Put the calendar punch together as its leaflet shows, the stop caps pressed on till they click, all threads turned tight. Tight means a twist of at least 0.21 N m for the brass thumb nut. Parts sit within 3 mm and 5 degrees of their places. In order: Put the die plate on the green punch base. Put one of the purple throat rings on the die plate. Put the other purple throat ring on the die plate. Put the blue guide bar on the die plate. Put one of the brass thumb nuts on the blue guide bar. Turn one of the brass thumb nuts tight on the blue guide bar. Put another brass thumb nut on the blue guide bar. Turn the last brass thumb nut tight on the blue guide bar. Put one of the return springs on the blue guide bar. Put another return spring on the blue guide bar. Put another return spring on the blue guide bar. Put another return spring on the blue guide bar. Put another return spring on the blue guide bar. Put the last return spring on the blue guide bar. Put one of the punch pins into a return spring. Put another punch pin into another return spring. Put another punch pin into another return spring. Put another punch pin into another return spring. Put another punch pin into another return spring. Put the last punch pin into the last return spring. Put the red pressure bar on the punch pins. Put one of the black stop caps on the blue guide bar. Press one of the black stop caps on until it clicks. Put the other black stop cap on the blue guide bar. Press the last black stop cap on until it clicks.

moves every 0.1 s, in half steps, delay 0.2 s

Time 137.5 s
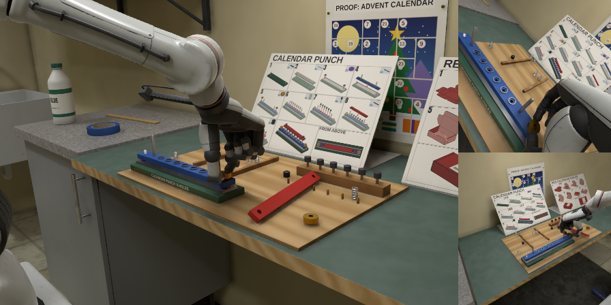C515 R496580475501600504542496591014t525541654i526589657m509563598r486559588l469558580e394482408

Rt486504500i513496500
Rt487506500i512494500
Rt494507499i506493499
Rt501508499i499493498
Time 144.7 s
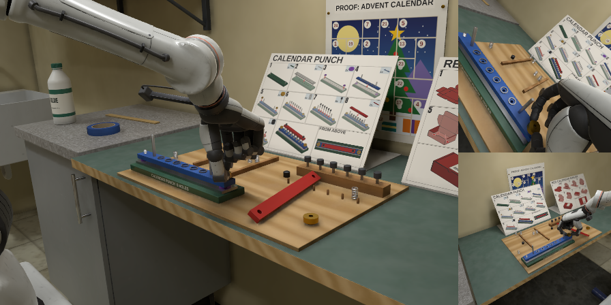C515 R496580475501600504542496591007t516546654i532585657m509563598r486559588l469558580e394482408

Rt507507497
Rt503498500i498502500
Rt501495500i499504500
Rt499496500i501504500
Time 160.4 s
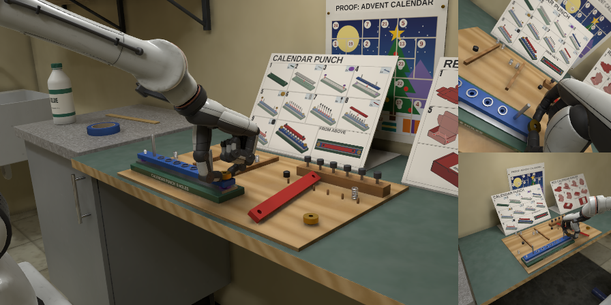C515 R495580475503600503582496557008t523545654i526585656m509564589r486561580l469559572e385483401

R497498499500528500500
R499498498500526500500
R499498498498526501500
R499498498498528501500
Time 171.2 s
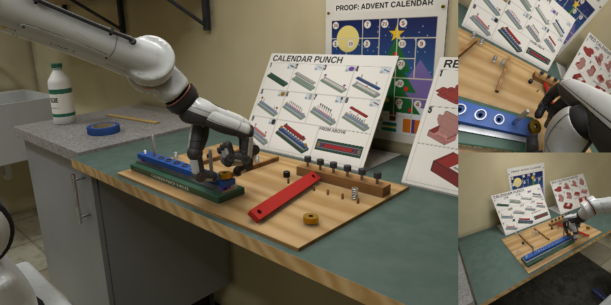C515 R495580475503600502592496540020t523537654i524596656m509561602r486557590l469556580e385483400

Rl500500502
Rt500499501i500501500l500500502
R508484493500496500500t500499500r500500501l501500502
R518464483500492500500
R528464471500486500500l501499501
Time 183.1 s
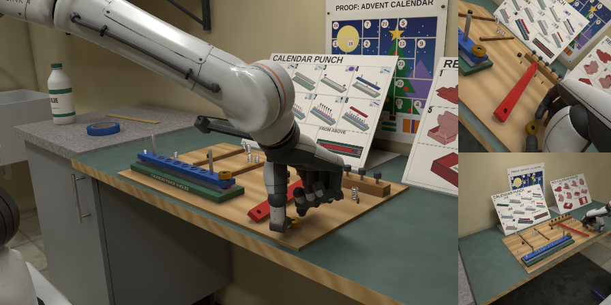C515 R526589436502600503559496580021t524537654i524596656m509562606r486557594l470556585e415484408

hold
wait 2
Rt501505500i501495500
hold
Ri501495500
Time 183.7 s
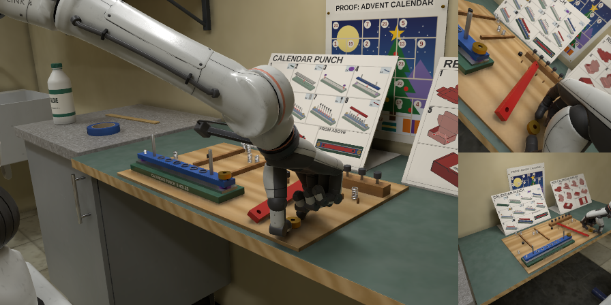C515 R526590436502600504560496580021t524537654i524596656m509562606r486557594l470556585e416484408

Rt500502500i500495500
Ri500495500
Rt500502500i500495500
Rt500503500i501495500
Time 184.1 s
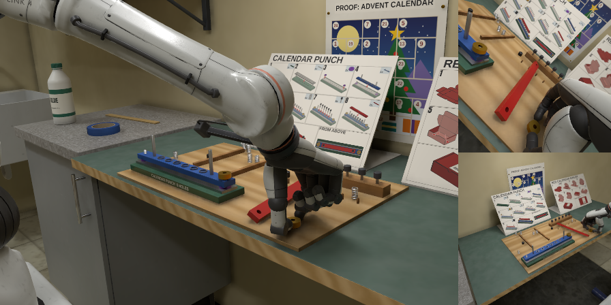C515 R526590436502600504559496580012t524542655i525589657m509562606r486557594l470556585e416484408

Rt500500499i500498499
Rt501504498i501496497m500500497r500500497l501500497
Rt501507497i501493496m500499495r500500496
Rt501508497r500500496l501501496
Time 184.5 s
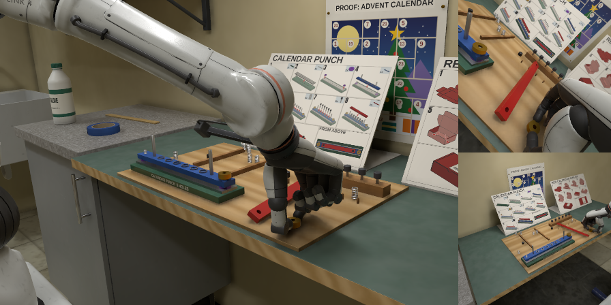C515 R526590436502600504559496580010t524543655i525586657m509562606r486557594l470556585e416484408

Rt500509497i501492497m500500495r500500496l501501496
Rm500500495r500500496
Rt501509497r500501496l501501497
Rm500500496r500501496l500501497
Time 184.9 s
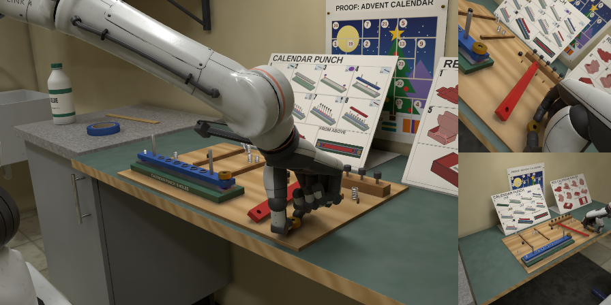C515 R526590436502600504559496580008t524544654i525585656m509561599r486557588l470557580e416484408

R500484500500498500500m500500496r500501496l500501497
R500456500m500500496r500501496l500501497
R493428504500496500500m500501496r499501496l500501497
R484408516500492500500
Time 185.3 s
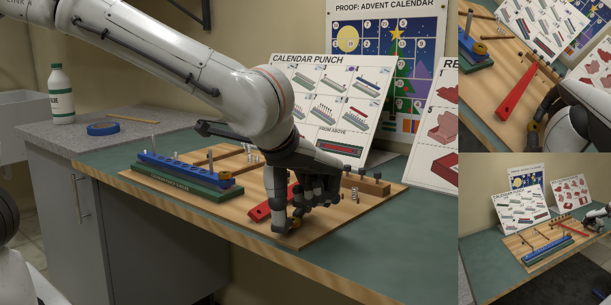C515 R526588436502600504559496581008t524544654i525585656m509561593r486558584l470558576e414483408

R471410533500490500500m500502498r499502498l500501498
R453426554501490502500
R438450572501488502500
R432472578499486503500
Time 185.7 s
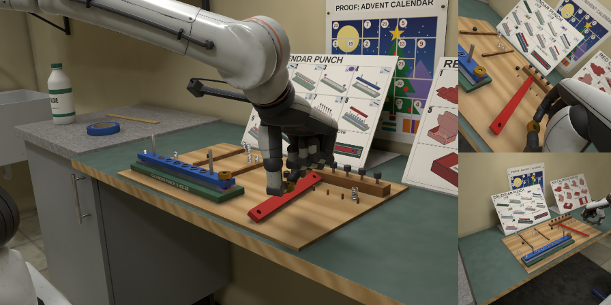C515 R523571440503600504555495583009t524544654i525585656m509562590r486559580l469559573e408482408

R429484582501484502500
R427488584503484501500
R427490584501484502500
R427492584501482502500
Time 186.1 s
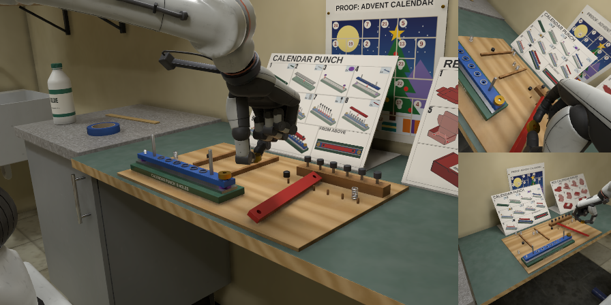C515 R507563459502600503545496589009t524544654i525585656m509563590r485560580l469560572e394482408

R429490582503482501500
R429490582503482501500
R429490584503482501500
R429490584503482501500
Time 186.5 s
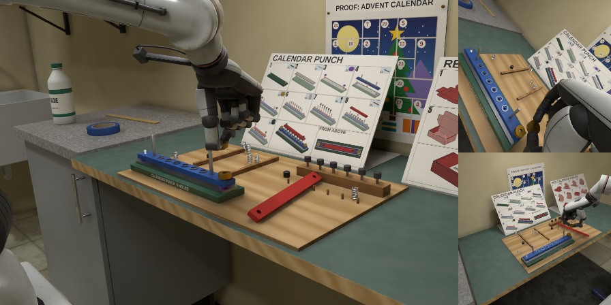C515 R491561477502600503533497594009t524544654i525585656m509563590r485560580l469560572e388482405

R429490584503482501500
R429490584503482501500
R429490582503484503500
R429488582503484503500
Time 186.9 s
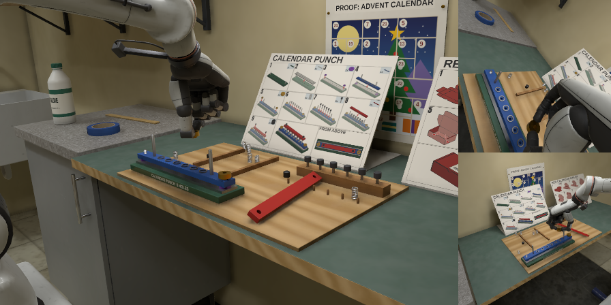C515 R475559495502600502520497598009t524544654i525585656m509563590r485560580l469560572e389482402

R429490584503484501500
R429490584504484501500
R431498581504486501500
R429506584503486501500
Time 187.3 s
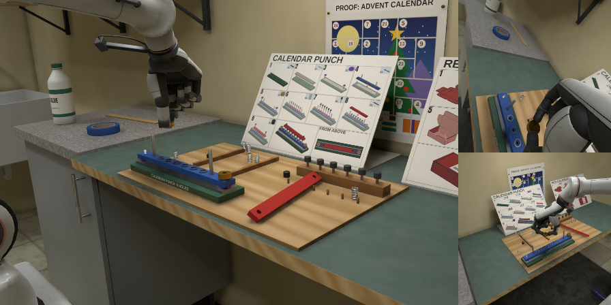C515 R459557513501600502508498600009t524544654i525585656m509563590r485560580l469560572e393482403

R438532572503488503500
R455564554505490502500
R471578533504490501500
R487572513503494501500
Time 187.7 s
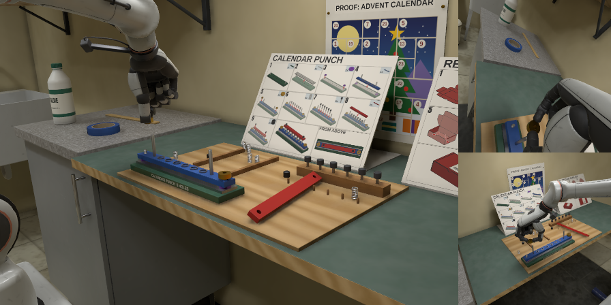C515 R445562530500600503498497600009t524544654i525585656m509563590r485560580l469560572e398482410

R498550501503498501500
R503524497
hold
hold
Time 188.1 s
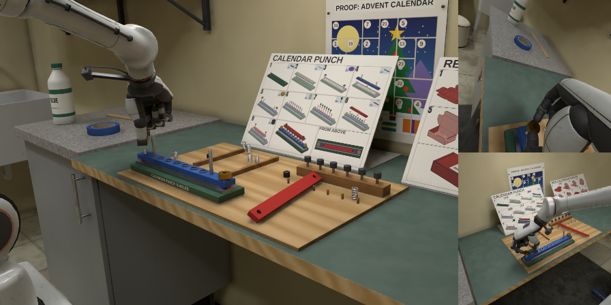C515 R442575533500600503494497600009t524544654i525585656m509563590r485560580l469560572e400482413

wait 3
R501498497
hold
R501498497
hold
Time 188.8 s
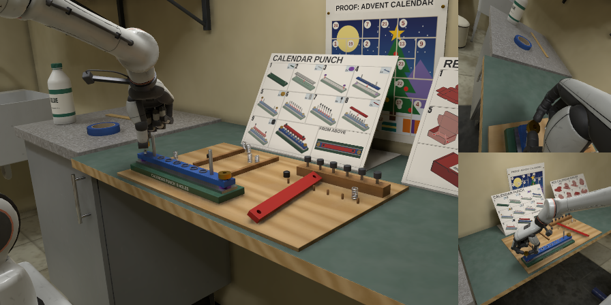C515 R443576533500600504494496600009t524544654i525585656m509563590r485560580l469560572e400482413

hold
R499508498
R499516498
R499512498
hold
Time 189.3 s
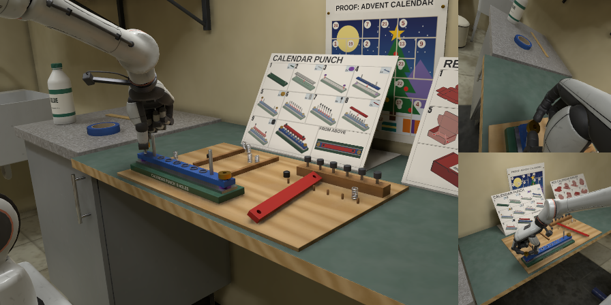C515 R443578533500600504494496600009t524544654i525585656m509563590r485560580l469560572e400482414

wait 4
R499496498
hold
hold
hold
R499498498
hold
hold
Rt500502499i500498499m500500502r500500501l500500501
Rt500496500i500504500m500500503r500499503l500499502
Rt499495500i502505500m500499504r500499504l501499503
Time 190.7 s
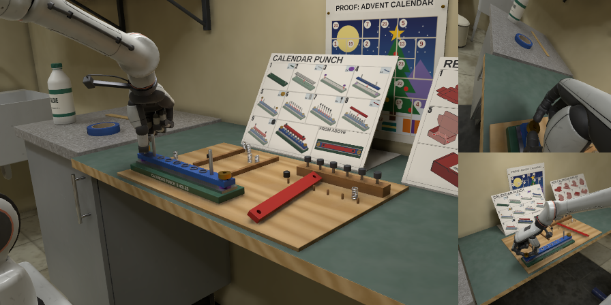C515 R443578533500600504494496600009t524544654i525586656m509563590r485560580l469560573e400482414

Rt494497500i507503500m500499504l501499503
Rt488502500i511498500m500500503r500500503
R501500497t486505500i513495500m500500503l501500502
Rt490507500i509494500r500500502
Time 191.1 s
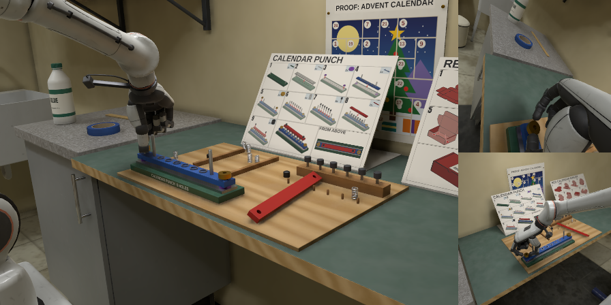C515 R443578533500600504494496600014t518540654i532589657m509562595r486559584l469558576e400482414

Rt497507499i502493499m500500502r500499502l501500502
Rt501510498i496492498
R502498499500498500500t504511497i495491497m500500501
R502498499t505508498i496494498m500500501r500500501
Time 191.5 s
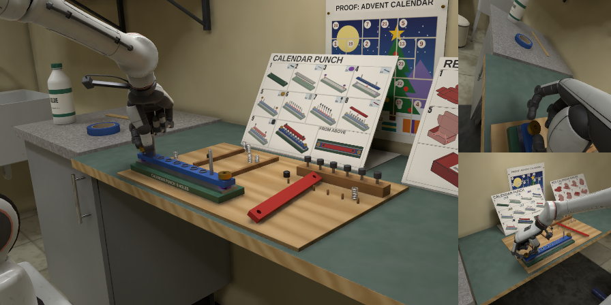C515 R442578533500600504494496600005t511546655i540582656m509562597r486558587l469558578e400482413

Rt505507498
Rt506506497i495495497m500500501
Rt507506497i494496497l500500501
Rt508506497i493496497r500500501
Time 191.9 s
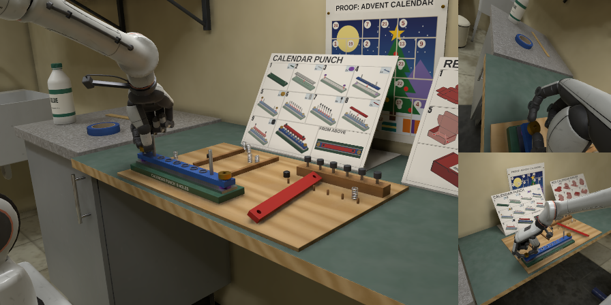C515 R442578533500600504494496600004t513547655i537581657m509562598r486558588l469558579e400482413

Rt508506497i493495497
Rt508506496i494494496
Rt507507496i496494496
Rt506507497m500500501
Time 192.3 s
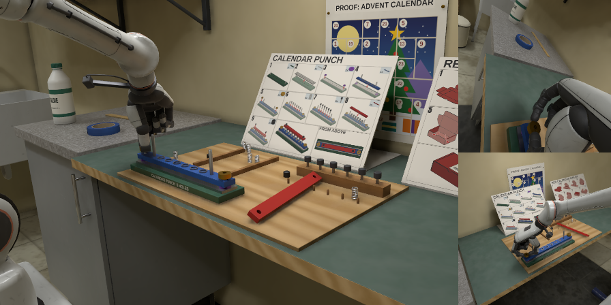C515 R442578533500600504493496600008t520545655i530585657m509562599r486558588l469558580e400482414

Rt502499499i499501499
Rt500496500i499504500
Rt499496500i500504500
Rt496497500i504503500
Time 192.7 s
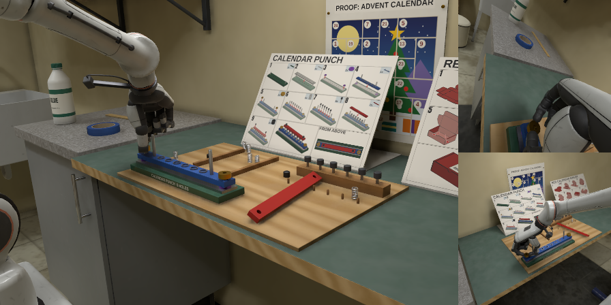C515 R443578533500600504493496600011t524542654i526587656m509562600r486558588l469558580e400482414

Rt490501500i509499500
Rt486504500i513496500
Rt487506500i511494500
Rt494507499i505494499
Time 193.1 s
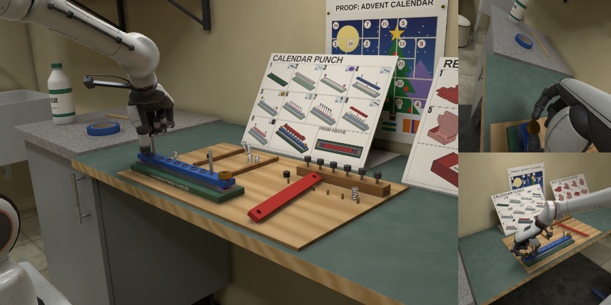C515 R443578533500600504493496600013t514541654i535588657m509562600r486558588l469558580e400482414

Rt500509498i499492498
Rt504511497i495491497
Rt505508498i495493498
hold
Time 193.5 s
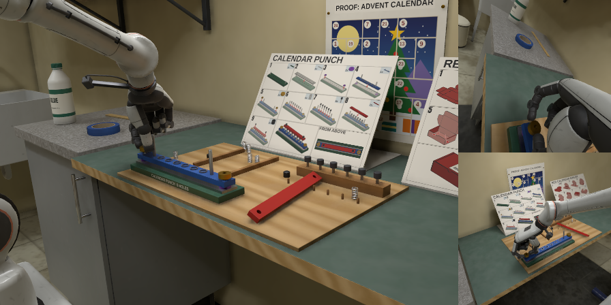C515 R442578533500600504494496600003t512547654i539580655m509562600r486558588l469558580e400482413

Rt505506498i495495498
Rt506506497i495496497
Rt508505497i494496497
Rt508506496i494496496
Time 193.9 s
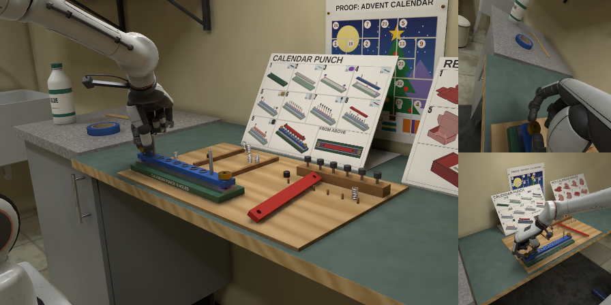C515 R442578533500600504494496600004t513547655i536582657m509562600r486558588l469558580e400482413

Rt508506497i494495497
Rt508507497i495494497
Rt507507497
Rt503500499i497500499
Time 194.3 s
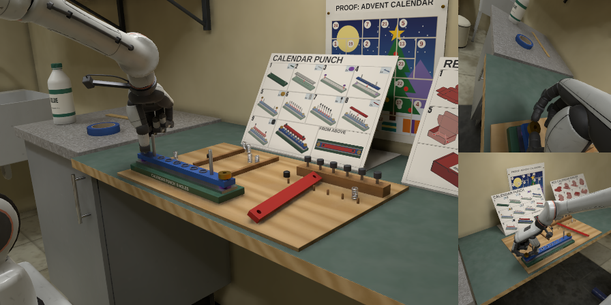C515 R442578533500600504493496600008t522544655i528585657m509562600r486558588l469558580e400482414

Rt501497499i499503499
Rt500495499i499505499
Rt497497500i502503500
Rt492499500i507501500
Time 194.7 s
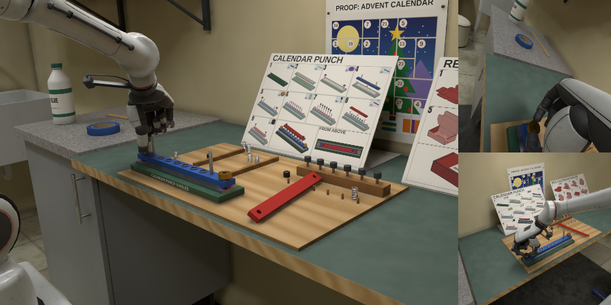C515 R443578533500600504493496600013t524541654i525588656m509562600r486558588l469558580e400482414

Rt487503500i512497500
Rt487506500i513494500
Rt492507500i508494500
Rt498508499i501493499
